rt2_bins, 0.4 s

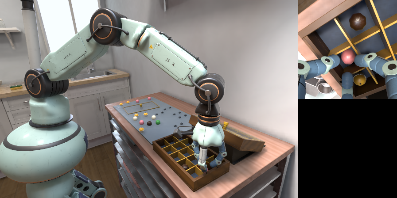R 372 -488 46, -1 1 -100, 88 48 0, 25, tips 0 -21 146, 18 10 146, -17 10 146. Base. Camera 28 -789 425, 44 84 -32, 87 -48 -8

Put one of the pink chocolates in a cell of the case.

0 128 130 136 128 128 128 200 128 128 128 129 129 128 127 129 128 128 128 128
